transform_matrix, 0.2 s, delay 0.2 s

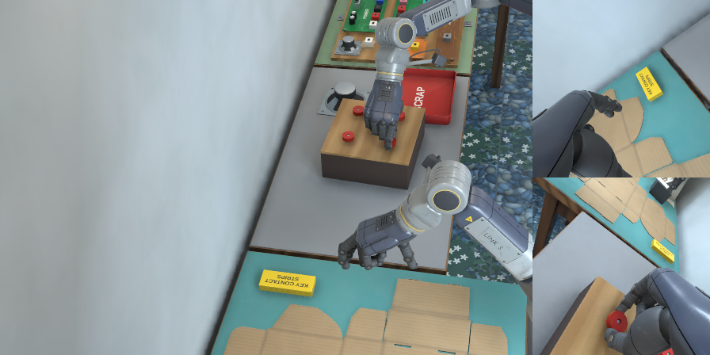R 505 -59 97, 1 -1 -100, 15 99 0, 11, tips 17 28 124, 15 64 125, 6 45 63, -10 42 57, -22 41 52. L 500 357 163, 0 0 -100, -100 0 0, 96, tips 15 12 123, 23 -106 124, 6 -106 125, -10 -40 66, -21 -39 60. Base. Camera 424 1342 1288, 19 -71 -67, -98 -17 -10
right matrix: -0.989 0.146 0.009 0.505 0.146 0.989 -0.006 -0.059 -0.010 -0.004 -1.000 0.097; gripper: 0.011; thumb: 0.017 0.028 0.124; index: 0.015 0.064 0.125; middle: 0.006 0.045 0.063; ring: -0.010 0.042 0.057; little: -0.022 0.041 0.052
left matrix: 0.000 -1.000 -0.002 0.500 -1.000 0.000 -0.001 0.357 0.001 0.002 -1.000 0.163; gripper: 0.096; thumb: 0.015 0.012 0.123; index: 0.023 -0.106 0.124; middle: 0.006 -0.106 0.125; ring: -0.010 -0.040 0.066; little: -0.021 -0.039 0.060
base: 0.000 0.000 0.000

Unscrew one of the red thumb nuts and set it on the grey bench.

right matrix: -0.811 -0.585 0.001 0.506 -0.585 0.811 -0.006 -0.060 0.002 -0.005 -1.000 0.097; gripper: 0.000; thumb: 0.016 0.033 0.123; index: 0.016 0.060 0.124; ring: -0.010 0.042 0.056; little: -0.021 0.041 0.051
left matrix: 0.000 -1.000 -0.002 0.501 -1.000 0.000 -0.002 0.358 0.002 0.002 -1.000 0.163; ring: -0.010 -0.040 0.067; little: -0.022 -0.039 0.060
